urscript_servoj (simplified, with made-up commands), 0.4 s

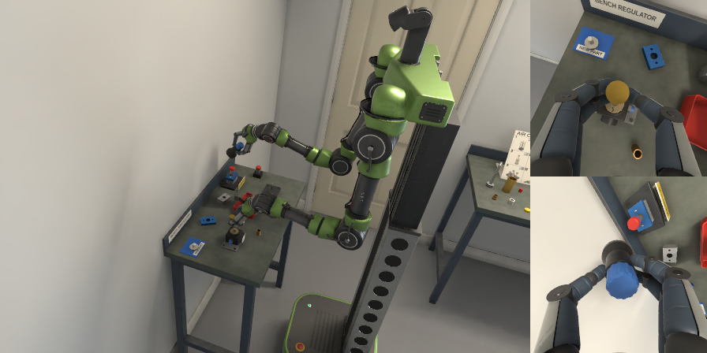R joints 0 7 101 -32 -42 -133, 675 -267 1103, 56 -5 -83, -71 50 -50, 28, tips 0 -23 144, 12 23 146, -12 22 146. L joints -12 -7 100 33 -50 86, 557 109 977, 60 12 -79, 18 -98 0, 15, tips 0 16 144, 12 -16 146, -12 -16 147. Torso joints 809. Base. Camera 173 1297 2094, 18 -80 -57, -96 -27 9
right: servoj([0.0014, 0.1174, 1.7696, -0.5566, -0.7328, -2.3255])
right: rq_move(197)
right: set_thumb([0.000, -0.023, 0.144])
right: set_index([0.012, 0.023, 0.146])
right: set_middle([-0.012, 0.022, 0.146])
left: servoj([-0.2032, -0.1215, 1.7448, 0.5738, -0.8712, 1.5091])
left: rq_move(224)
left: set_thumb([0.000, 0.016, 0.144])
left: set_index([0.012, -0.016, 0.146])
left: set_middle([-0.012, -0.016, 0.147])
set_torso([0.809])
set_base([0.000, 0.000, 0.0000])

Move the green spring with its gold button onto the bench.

right: servoj([0.0013, 0.1163, 1.7722, -0.5562, -0.7336, -2.3262])
right: rq_move(227)
right: set_thumb([0.000, 0.008, 0.130])
right: set_index([0.012, -0.005, 0.134])
right: set_middle([-0.012, -0.004, 0.135])
left: servoj([-0.1277, 0.1673, 1.4206, 0.6273, -0.9408, 1.4490])
left: rq_move(254)
left: set_thumb([0.000, 0.008, 0.141])
left: set_index([0.012, -0.010, 0.144])
left: set_middle([-0.012, -0.009, 0.144])
set_base([0.000, 0.000, 0.0002])
